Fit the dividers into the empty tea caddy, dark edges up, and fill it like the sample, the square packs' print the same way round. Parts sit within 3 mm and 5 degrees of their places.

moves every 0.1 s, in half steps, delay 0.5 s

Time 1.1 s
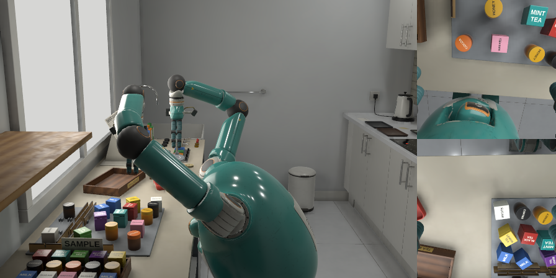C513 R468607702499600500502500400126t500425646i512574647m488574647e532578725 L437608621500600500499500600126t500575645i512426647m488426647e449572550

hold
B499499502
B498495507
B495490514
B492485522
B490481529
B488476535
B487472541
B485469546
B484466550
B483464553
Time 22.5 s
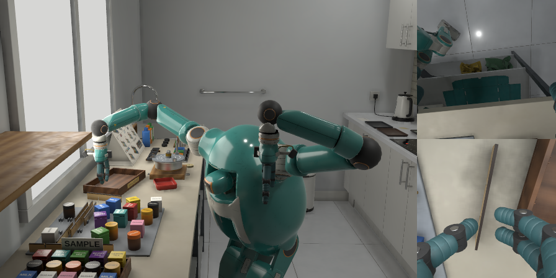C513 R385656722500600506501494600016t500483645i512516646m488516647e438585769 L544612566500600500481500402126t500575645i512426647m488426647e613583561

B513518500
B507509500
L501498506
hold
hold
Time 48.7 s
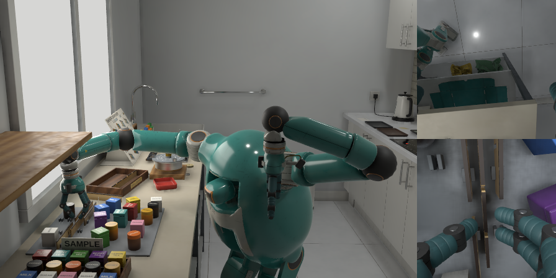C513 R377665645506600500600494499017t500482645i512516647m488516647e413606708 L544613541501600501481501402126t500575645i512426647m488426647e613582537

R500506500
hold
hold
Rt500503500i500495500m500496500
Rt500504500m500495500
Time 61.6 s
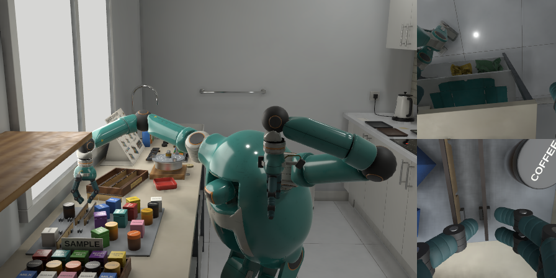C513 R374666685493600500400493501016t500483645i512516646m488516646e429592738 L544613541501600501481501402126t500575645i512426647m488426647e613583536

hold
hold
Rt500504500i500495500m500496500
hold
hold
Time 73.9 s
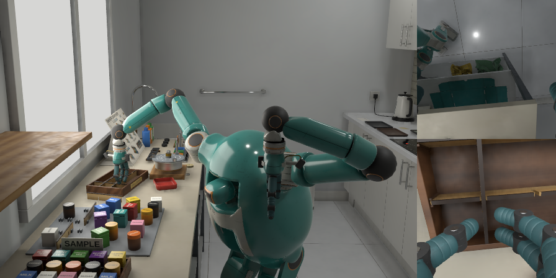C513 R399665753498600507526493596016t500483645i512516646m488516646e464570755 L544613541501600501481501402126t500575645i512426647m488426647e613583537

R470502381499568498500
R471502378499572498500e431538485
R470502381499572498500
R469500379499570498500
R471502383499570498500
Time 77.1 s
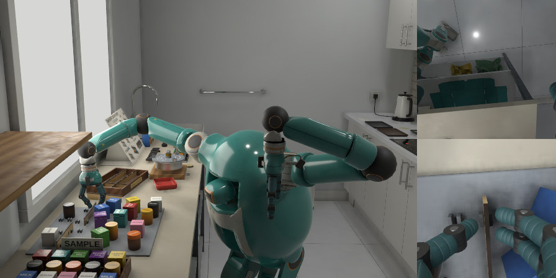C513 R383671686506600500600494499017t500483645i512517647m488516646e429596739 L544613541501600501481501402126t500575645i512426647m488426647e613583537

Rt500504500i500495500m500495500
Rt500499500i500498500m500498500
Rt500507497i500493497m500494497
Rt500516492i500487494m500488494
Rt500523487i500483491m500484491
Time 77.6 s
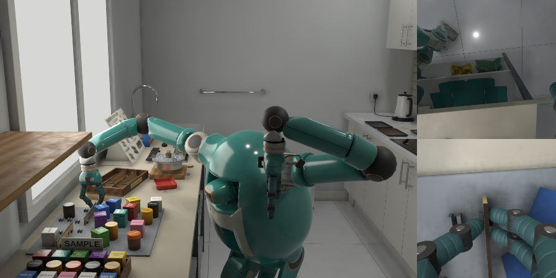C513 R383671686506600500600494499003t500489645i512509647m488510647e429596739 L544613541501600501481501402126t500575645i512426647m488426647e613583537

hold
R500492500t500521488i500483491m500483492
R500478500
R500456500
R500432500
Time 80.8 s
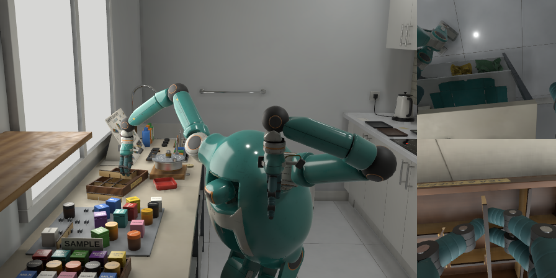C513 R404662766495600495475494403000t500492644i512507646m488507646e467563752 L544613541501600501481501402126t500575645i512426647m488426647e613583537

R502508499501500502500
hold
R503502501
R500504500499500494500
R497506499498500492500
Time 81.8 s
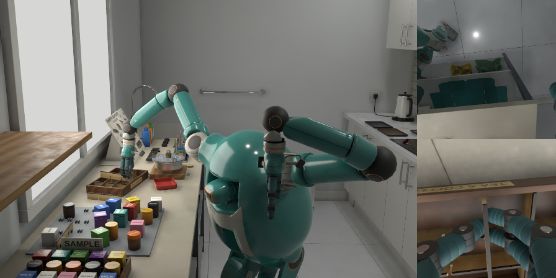C513 R405665767492600494474492404000t500492644i512507646m488507646e467564752 L544613541501600501481501402126t500575645i512426647m488426647e613583537

R500520500
R500516500
R500510500501500502500
hold
hold
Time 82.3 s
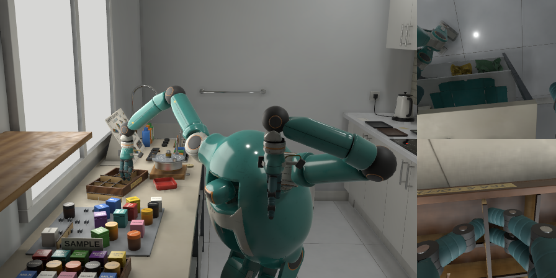C513 R404669767497600493474492404000t500492644i512507646m488507646e464567752 L544613541501600501481501402126t500575645i512426647m488426647e613583537

hold
Rt500510495i500491496m500491496
Rt500499500i500499500m500499500
R500500500t500498500i500501500m500501500
Rt500498500i500503500m500503500
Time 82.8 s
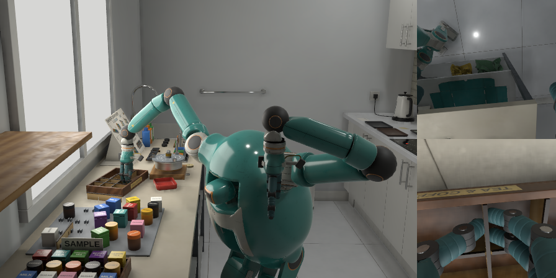C513 R404672767496600493474492404000t500492644i512507646m488507646e462567752 L544613541500600501481501402126t500575645i512426647m488426647e613583537

Rt500497500i500504500m500504500
Rt500496500i500507500m500506500
Rt500496500i500505500
hold
Rt500499501
hold
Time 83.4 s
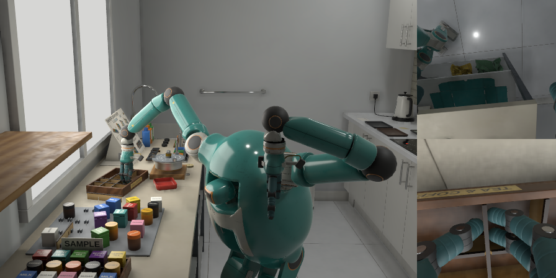C513 R404672767496600493474492404003t500489645i512509647m488509646e462567752 L544613541501600501481501402126t500575645i512426647m488426647e613583537

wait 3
R500484500t500498500i500502500m500502500
R500466500
R502438499e530480499
R501420497
R495428487
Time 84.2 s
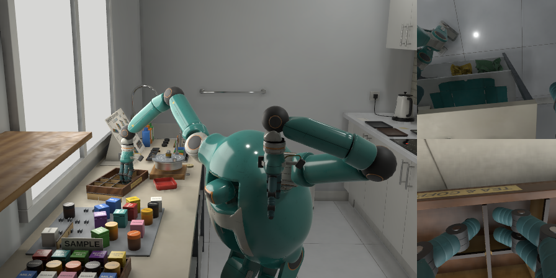C513 R404672767496600493474492404013t500485646i512514647m488515647e462567752 L544613541501600501481501402126t500575645i512426647m488426647e613583537

R486452469
R472478435499500498500
R456494405501500497500
R450502386e457506486
R446502379499500498500e455516489
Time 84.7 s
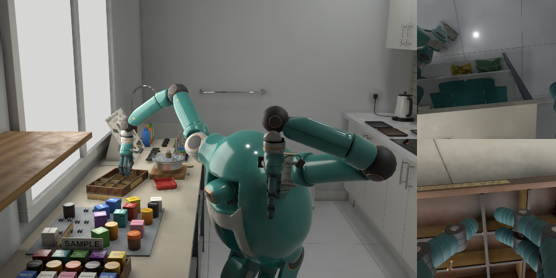C513 R404660766496600493474492404016t500483646i512516647m488516647e468563752 L544613541500600501481501402126t500575645i512426647m488426647e613583537

R448502382499500498500e450522490
R452506394e446528490
R465512423e458526495
R481516455e473522497
R492510482500500500500
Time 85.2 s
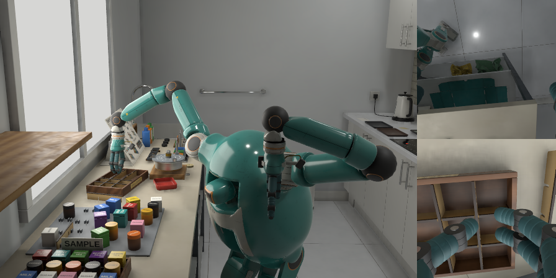C513 R397654751497600494474493404016t500483646i512516647m488516647e463561748 L544613541501600501481501402126t500575645i512426647m488426647e613583537

hold
hold
hold
R501518502
R502534503
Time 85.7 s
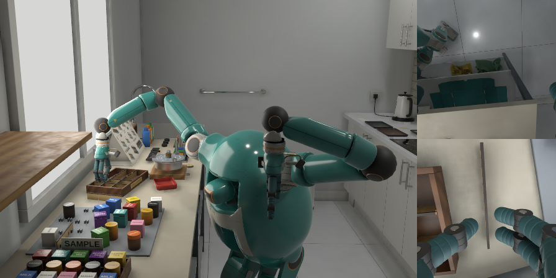C513 R385655724498600494474494404016t500483646i512516647m488516647e452567746 L544613541501600501481501402126t500575645i512426647m488426647e613583537

R502540503
R502538503
R501538502
R501538502
R501536502
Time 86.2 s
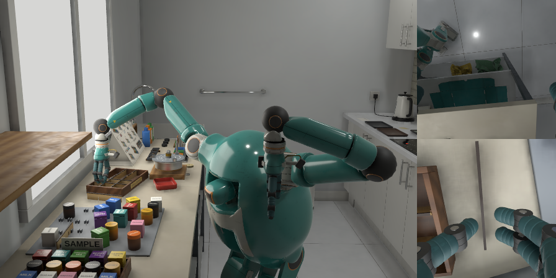C513 R385657723498600494474494404016t500483646i512516647m488516647e451568746 L544613541500600501481501402126t500575645i512426647m488426647e613583536

R501534502
R500524500
R500514500
R500506500
R500502500
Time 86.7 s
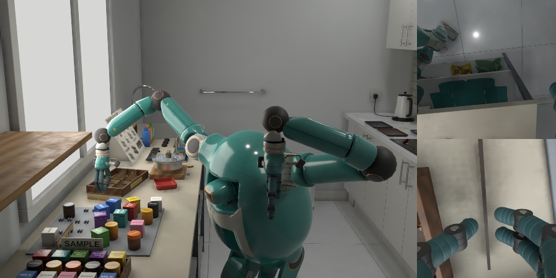C513 R385668724498600494474494404016t500483646i512516647m488516647e448572746 L544613541501600501481501402126t500575645i512426647m488426647e613583536

hold
hold
Rt500506500i500495500m500495500
hold
Rt500506500i500495500m500495500
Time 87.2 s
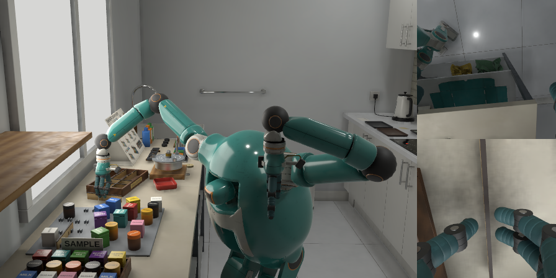C513 R385673724498600494474494404016t500483646i512516647m488516647e446574746 L544613541501600501481501402126t500575645i512426647m488426647e613583536

R500500500t500506500i500495500m500495500
Rt500506500i500495500m500495500
Rt500505500i500495500m500495500
R500492500t500502499i500499499m500499499
R500480500t500510495i500493497m500493497
R500458500t500518490i500487493m500487493
R501432497t500523486i500482491m500482491
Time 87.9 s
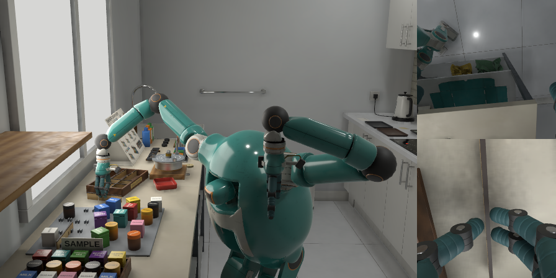C513 R385673724498600494474494404006t500489646i512511647m488512647e446574746 L544613541501600501481501402126t500575645i512426647m488426647e613583536

R501426506t500522487
R504442519
R506468545
R511488582e525490511
R514496608499500503500e527494514
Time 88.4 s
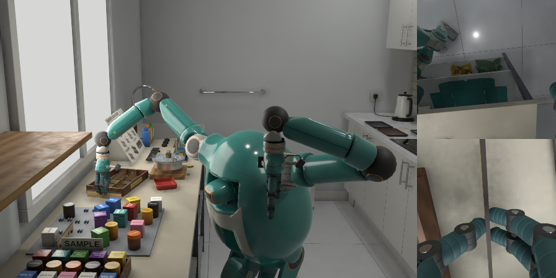C513 R385669724498600494474494404000t500493645i512509647m488509647e448572746 L544613541501600501481501402126t500575645i512426647m488426647e613583536

R516500618e522498515
R517500624501498502500
R517500624501498502500
R517500624
R517500620501500502500
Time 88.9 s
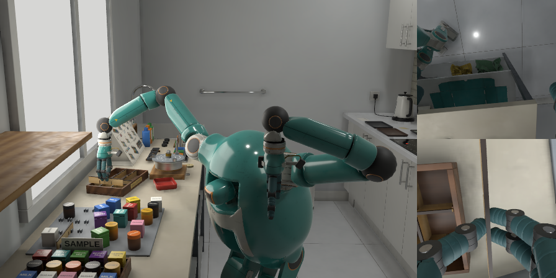C513 R387656734498600494474494404000t500494645i512509646m488509646e454566746 L544613541501600501481501402126t500575645i512426647m488426647e613583536

R515506605501500502500
R510516580
R504524546501500502500
R502526520
R500518504
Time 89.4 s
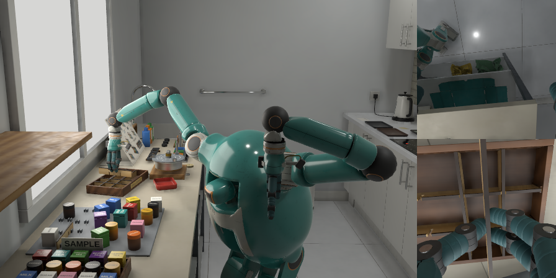C513 R391656763497600494474493404000t500494645i512509646m488509646e458567750 L544613541500600501481501402126t500575645i512426647m488426647e613583537

R502510499
hold
R500500500
hold
R501500502
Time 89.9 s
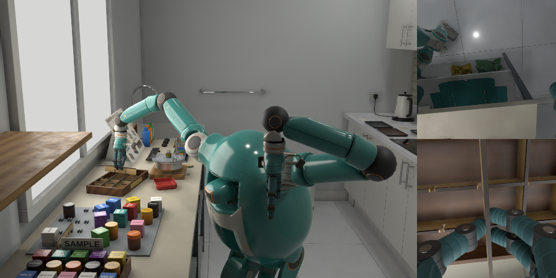C513 R393660785496600494474493404000t500494645i512509646m488509646e455573752 L544613541500600501481501402126t500575645i512426647m488426647e613583537

R502502503
R502506503
R501508502
R500508500499500503500
R502508499
R503506501501500502500
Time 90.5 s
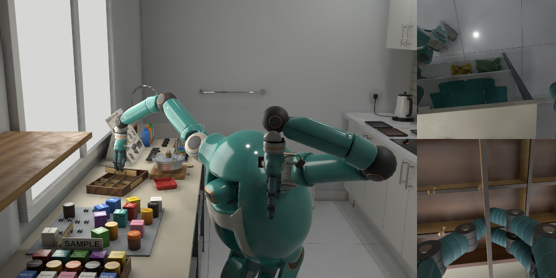C513 R394662785496600494474493404000t500494645i512509646m488509646e454574752 L544613541501600501481501402126t500575645i512426647m488426647e613583537

R503504501
R503504501
R502506499500500496500
R499508498499500494500
R496508500499500494500
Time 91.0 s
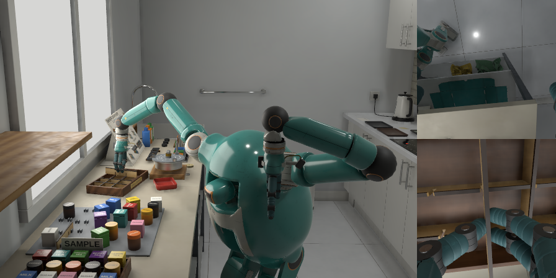C513 R394664785494600494474493404000t500494645i512509646m488509646e454574752 L544613541501600501481501402126t500575645i512426647m488426647e613583537

R498512501498500497500
R498516501
R498520501
R500522500
R500520500t500520488i500482491m500482491
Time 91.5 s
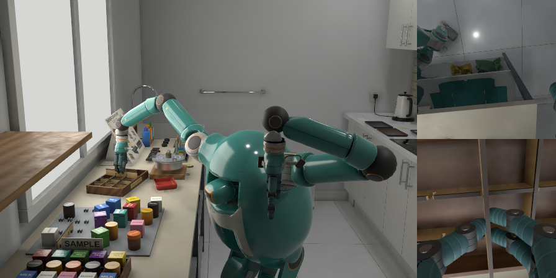C513 R394665785496600494474493404000t500494645i512509646m488509646e453575752 L544613541501600501481501402126t500575645i512426647m488426647e613583537

R500516500
R500510500
hold
hold
Rt500516492i500486494m500486494
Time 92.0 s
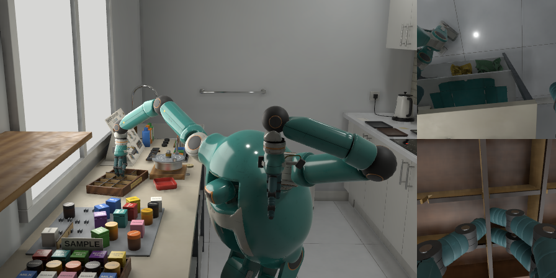C513 R394670785498600493474493404000t500494645i512509646m488509646e451578752 L544613541501600501481501402126t500575645i512426647m488426647e613583537

R500500500t500505497i500495498m500495498
Rt500499500i500501500m500501500
Rt500498500i500502500m500502500
Rt500497500i500503500m500503500
Rt500496500i500504500m500504500
Rt500494500i500505500m500505500
Ri500503500m500503500
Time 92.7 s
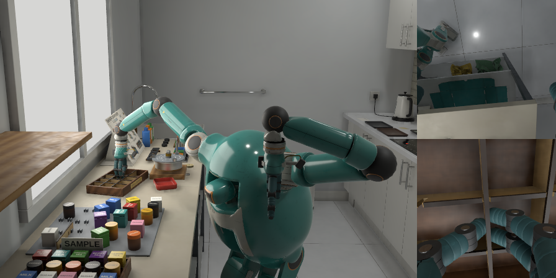C513 R394672785498600493474493404000t500493645i512509646m488509646e450579752 L544613541501600501481501402126t500575645i512426647m488426647e613583537

hold
hold
hold
hold
R500486500t500498500i500502500m500502500
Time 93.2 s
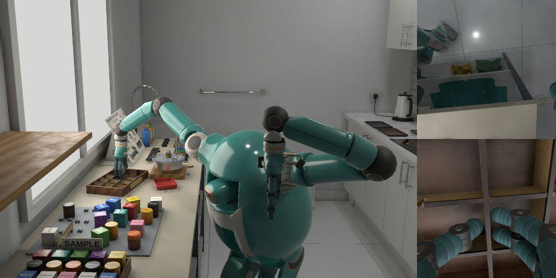C513 R394672785498600493474493404010t500487645i512514646m488514646e450579752 L544613541501600501481501402126t500575645i512426647m488426647e613583537

R500468500
R500442500e522482506
R501424497
R500426493500498500500
R500442479501494497500
R492470447499482498500
R486490413500472500500
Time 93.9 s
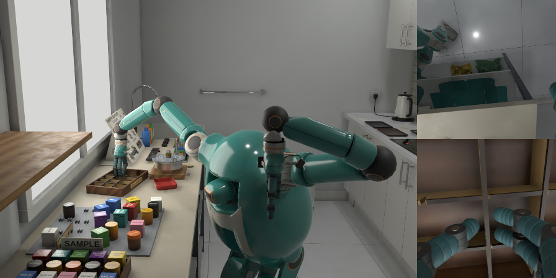C513 R394670785498600493474493404014t500484645i512515646m488515646e451577752 L544613541501600501481501402126t500575645i512426647m488426647e613583537

R484498389500464500500
R484500377500460500500
R482500374500460500500e500494496
R482502374500460500500
R482502374499460498500
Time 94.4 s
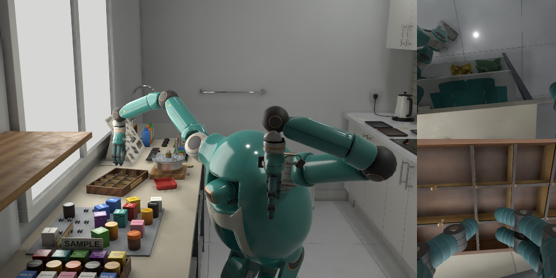C513 R394653782499600494478493403017t500483645i512516646m488517646e457571752 L544613541501600501481501402126t500575645i512426647m488426647e613583537

R483502376499460498500
R482500374500460500500
R483500376500460500500
R484502377497460499500
R484502377497462499500
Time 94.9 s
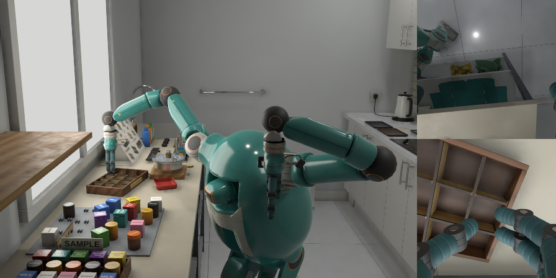C513 R389653748501600494516494401017t500483645i512516646m488517646e458567749 L544613541501600501481501402126t500575645i512426647m488426647e613583537

R483500376500460500500
R480500375500460500500
R481502377497462499500e421590456
R481502377497462499500e425580439
R482502374500458500500e424576417
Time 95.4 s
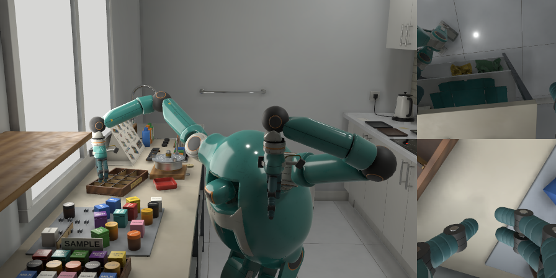C513 R384653714504600495551494414017t500483645i512516646m488517646e447574747 L544613541501600501481501402126t500575645i512426647m488426647e613583537

R482504374500460500500e433566405 Le500500500
R482504374500460500500
R483498376498460501500
R485508375499460498500
R482502374498460501500
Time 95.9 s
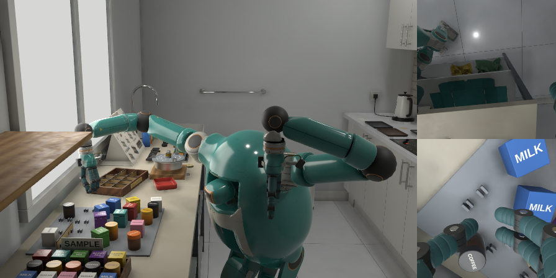C513 R380653680505600496578493438017t500483645i512516646m488517646e428595737 L544613541501600501481501402126t500575645i512426647m488426647e613583537

R483504380498462501500
R488508391500466500500
R491512424500476500500
R494516457498486501500
R496512486498494501500
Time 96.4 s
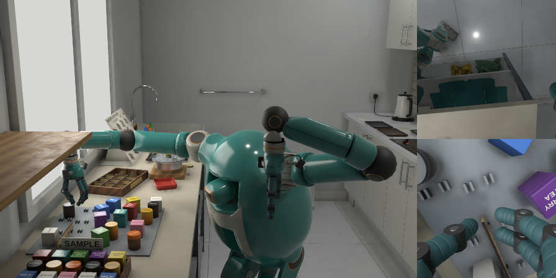C513 R375653646507600498596493472017t500483645i512516646m488517646e413609708 L544613541501600501481501402126t500575645i512426647m488426647e613583536

R500504496
hold
hold
R498520501
R498538501
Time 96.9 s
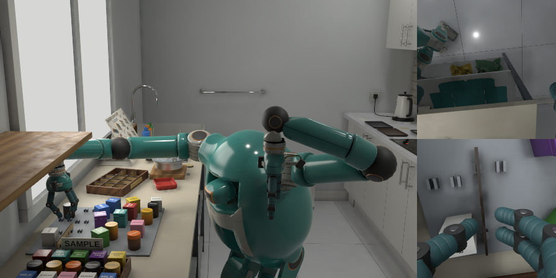C513 R372654623507600500600493497017t500483645i512516646m488517646e412610682 L544613540501600501481501402126t500575645i512426647m488426647e613583536

R498548501
R500546500
R500542500
R500534500
R499522498
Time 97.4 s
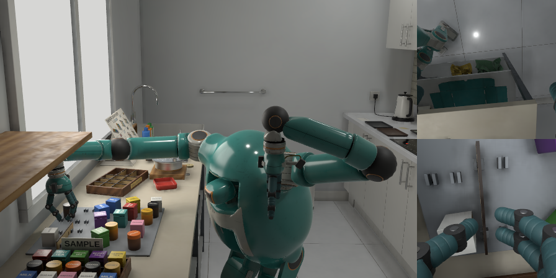C513 R372657622507600500600493499017t500483645i512516646m488517646e412611681 L544613541500600501481501402126t500575645i512426647m488426647e613583536

R500516500
R500508500
hold
hold
Rt500504500i500496500m500495500
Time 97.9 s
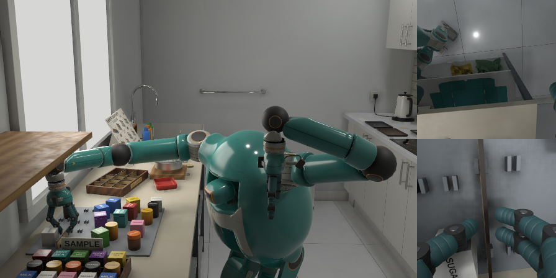C513 R372668622507600500600493499017t500483645i512516646m488517646e412616682 L544613541501600501481501402126t500575645i512426647m488426647e613583536

hold
Rt500504500i500495500
Rt500505500i500495500m500495500
Ri500495500m500495500
Rt500504500i500495500m500495500
Rt500504500i500495500m500495500
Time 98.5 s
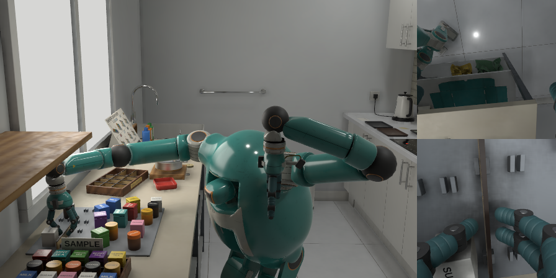C513 R372670622507600500600493499016t500483645i512516646m488516646e412617682 L544613541501600501481501402126t500575645i512426647m488426647e613583536

Rt500499500i500495500m500499500
Rt500508496i500494497m500494497
Rt500516491i500488493m500487493
Rt500523487i500484491m500483491
hold
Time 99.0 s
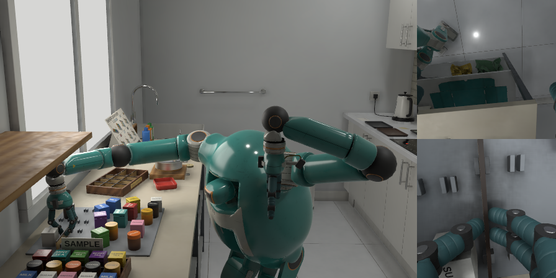C513 R372670621507600500600493499003t500489645i512510647m488509647e412617682 L544613541501600501481501402126t500575645i512426647m488426647e613583536

R500492500
R500480500
R500456500500498500500
R500430500
R501418502500500500500
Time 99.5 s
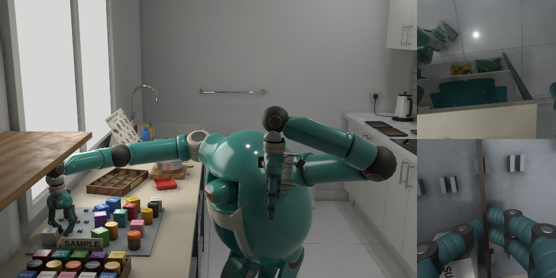C513 R372670621507600500600493499000t500491645i512507646m488507646e412617682 L544613541501600501481501402126t500575645i512426647m488426647e613583536

R501424506500502500500
R504448528500508500500
R509472559501518502500e497480571
R512492592500526500500e502484607
R515496614500532500500
